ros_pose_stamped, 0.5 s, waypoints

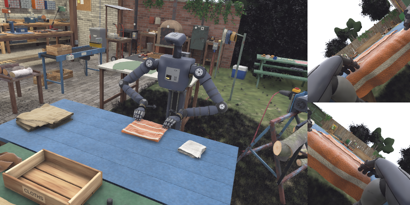R 450 -118 781, 64 18 -74, 72 19 67, 86, tips 15 -4 124, 21 97 125, 4 97 125, -12 97 122, -28 97 106. L 443 110 782, 66 -16 -74, -72 17 -67, 85, tips 15 4 124, 21 -97 126, 4 -96 125, -13 -97 122, -27 -97 106. Base. Camera 1920 585 1621, -86 -35 -38, -41 91 9
right_pose: {position: {x: 0.4502, y: -0.1179, z: 0.7815}, orientation: {x: 0.568, y: 0.741, z: 0.284, w: 0.217}}
right_gripper: {position: 0.0858}
right_thumb: {thumb_x: 0.0148, thumb_y: -0.0037, thumb_z: 0.1240}
right_index: {index_x: 0.0208, index_y: 0.0971, index_z: 0.1254}
right_middle: {middle_x: 0.0036, middle_y: 0.0971, middle_z: 0.1250}
right_ring: {ring_x: -0.0125, ring_y: 0.0972, ring_z: 0.1216}
right_little: {little_x: -0.0282, little_y: 0.0974, little_z: 0.1058}
left_pose: {position: {x: 0.4426, y: 0.1101, z: 0.7816}, orientation: {x: -0.578, y: 0.732, z: -0.285, w: 0.223}}
left_gripper: {position: 0.0851}
left_thumb: {thumb_x: 0.0150, thumb_y: 0.0036, thumb_z: 0.1245}
left_index: {index_x: 0.0211, index_y: -0.0967, index_z: 0.1257}
left_middle: {middle_x: 0.0039, middle_y: -0.0964, middle_z: 0.1254}
left_ring: {ring_x: -0.0128, ring_y: -0.0972, ring_z: 0.1217}
left_little: {little_x: -0.0272, little_y: -0.0966, little_z: 0.1063}
base: {forward: 0.0000, left: 0.0000, turn_left: 0.000}

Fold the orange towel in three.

right_pose: {position: {x: 0.4601, y: -0.1177, z: 0.7799}, orientation: {x: 0.568, y: 0.742, z: 0.283, w: 0.216}}
right_gripper: {position: 0.0847}
right_thumb: {thumb_x: 0.0149, thumb_y: -0.0036, thumb_z: 0.1241}
right_index: {index_x: 0.0218, index_y: 0.0961, index_z: 0.1254}
right_middle: {middle_x: 0.0037, middle_y: 0.0961, middle_z: 0.1260}
right_ring: {ring_x: -0.0124, ring_y: 0.0974, ring_z: 0.1216}
right_little: {little_x: -0.0281, little_y: 0.0975, little_z: 0.1057}
left_pose: {position: {x: 0.4588, y: 0.1112, z: 0.7801}, orientation: {x: -0.579, y: 0.732, z: -0.283, w: 0.221}}
left_gripper: {position: 0.0836}
left_thumb: {thumb_x: 0.0150, thumb_y: 0.0035, thumb_z: 0.1245}
left_index: {index_x: 0.0211, index_y: -0.0947, index_z: 0.1257}
left_middle: {middle_x: 0.0049, middle_y: -0.0953, middle_z: 0.1254}
left_ring: {ring_x: -0.0127, ring_y: -0.0974, ring_z: 0.1217}
left_little: {little_x: -0.0273, little_y: -0.0978, little_z: 0.1061}
base: {forward: -0.0002, left: 0.0000, turn_left: 0.000}
